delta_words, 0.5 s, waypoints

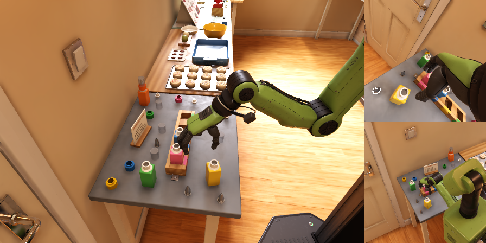R 43 519 480, -1 100 1, -99 0 -14, 70, tips 15 4 124, 24 89 125, 7 89 125, -10 40 66. Base. Camera 657, -1 65 76, 100 2 0

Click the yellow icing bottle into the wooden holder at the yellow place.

R right 38 down 21 near 22 tipnear 1 ccw 5t500500500i500501500m500500500r500500499 B500500500
